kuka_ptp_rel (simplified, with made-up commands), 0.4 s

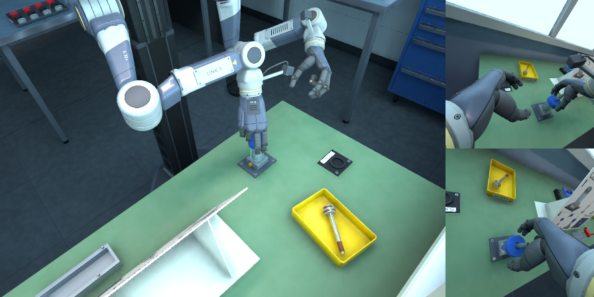R joints 11 67 -87 89 41 -103 112, 471 -22 118, -13 11 -99, 77 -61 -17, 73, tips 15 3 124, 24 91 125, 6 90 125, -10 40 65, -22 39 59. L joints 9 14 21 103 56 -93 5, 472 171 187, 0 -82 -57, -100 1 0, 58, tips 15 -10 124, 24 -83 125, 7 -83 125, -10 -40 66, -21 -39 60. Torso joints 621. Base. Camera 901 -481 751, -54 41 -73, 66 75 -7

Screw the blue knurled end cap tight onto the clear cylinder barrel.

R: PTP_REL {A1 1.11, A2 12.24, A3 1.09, A4 4.39, A5 12.57, A6 -2.74, A7 0.52}
R: GRIP(72.4)
L: PTP_REL {A1 -0.01, A2 0.01, A3 -0.01, A4 0.07, A5 -0.01, A6 -0.03, A7 0.07}
L: GRIP(57.7)
